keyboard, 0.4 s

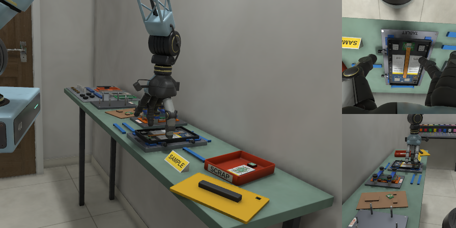R -19 289 1016, 0 100 0, -49 0 87, 114, tips 0 -72 176, 30 125 156, 0 65 178, -30 124 157. Camera 360, 2 23 97, 100 -8 0

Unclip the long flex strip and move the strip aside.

> d18 f1 w19 x28 thumb 0 9 0 middle 0 -14 -1
